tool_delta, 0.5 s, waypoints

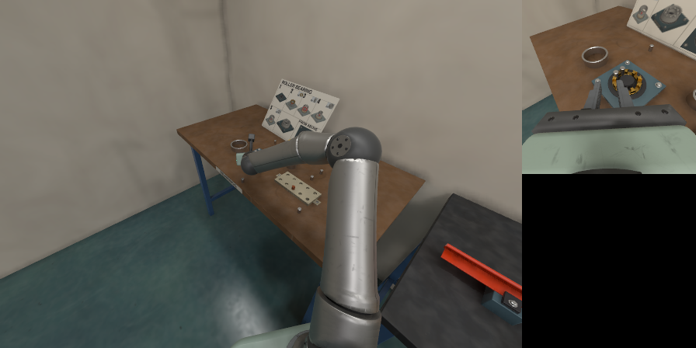R -54 515 746, -10 44 89, 99 0 10, 28. Base. Head -10 40. Camera 591, 0 64 77, 100 0 0

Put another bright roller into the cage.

R427464388499480500500 B500500500
